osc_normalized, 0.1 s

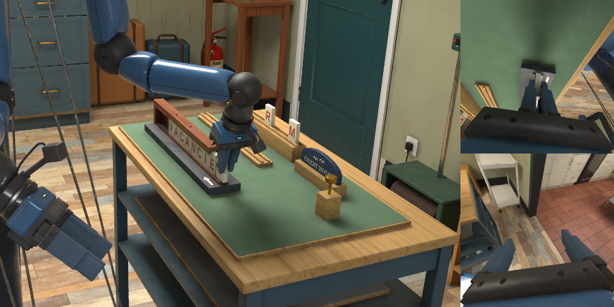R 402 -439 223, 80 12 -58, 34 -90 28, 94. L 386 244 86, -24 26 -93, -74 -67 0, 11. Base. Camera 793 -1176 720, -25 89 -38, 96 29 4

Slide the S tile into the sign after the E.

[0.000, 0.000, 0.000, 0.000, 0.000, 0.000, -1.00, -0.002, 0.007, -0.010, 0.000, 0.000, 0.000, 1.00, 0.000, 0.000, 0.000]
